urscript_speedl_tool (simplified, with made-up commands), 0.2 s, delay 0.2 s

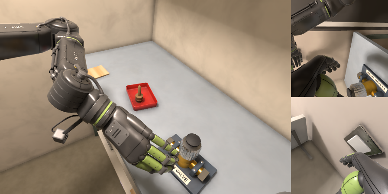R 283 147 103, 61 7 79, 78 -25 -58, 96, tips 15 -12 123, 21 106 124, 4 106 125, -13 107 122, -28 104 102. L 41 352 209, 68 66 33, -45 2 89, 85, tips 15 3 125, 21 -97 125, 4 -97 126, -12 -98 121, -27 -94 107. Camera 1359, 4 67 74, 100 -6 0

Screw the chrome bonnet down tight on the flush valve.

right: speedl(in_tool([0.000, 0.000, 0.000, 0.00, 0.00, 0.00]), a=5)
right: rq_move(0)
right: set_thumb([0.000, 0.000, 0.000])
right: set_index([0.000, 0.000, 0.000])
right: set_middle([0.000, 0.000, 0.000])
right: set_ring([0.000, 0.000, 0.000])
right: set_little([0.000, 0.000, 0.000])
left: speedl(in_tool([0.000, 0.000, 0.000, 0.00, 0.00, 0.00]), a=5)
left: rq_move(28)
left: set_thumb([0.000, 0.000, 0.000])
left: set_index([0.000, 0.000, 0.000])
left: set_middle([0.000, 0.000, 0.000])
left: set_ring([0.000, 0.000, 0.000])
left: set_little([0.000, 0.000, 0.000])
